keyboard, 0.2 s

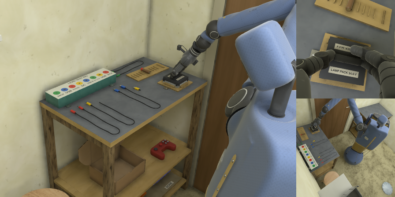R 201 787 1668, -42 83 35, 49 -12 87, 41, tips 0 -33 176, 15 18 174, -15 43 179. Base. Camera 858, 3 50 87, 100 -6 0

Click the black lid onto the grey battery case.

> a1 r3 z3 thumb 0 -8 1 index 0 2 0 middle 0 10 1
